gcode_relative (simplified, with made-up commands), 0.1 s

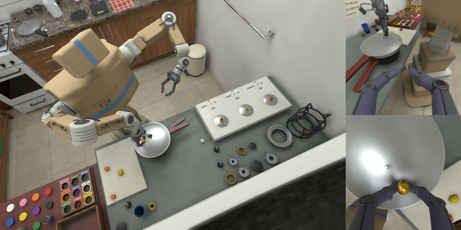R 330 -78 930, 0 0 -100, 33 -94 0, 16, tips 0 -17 145, 0 16 146. L 264 252 1005, -10 -84 -53, -99 12 0, 18, tips 0 18 146, 0 -17 147. Base. Camera 772 -217 1970, -33 33 -88, 81 59 -8

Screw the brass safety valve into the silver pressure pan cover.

T1 G91 G1 X0.0 Y0.0 Z0.0 A-0.2 B0.2 C-10.8 S1.9
T2 G91 G1 X0.0 Y0.0 Z0.0 A0.0 B0.0 C0.0 S18.1
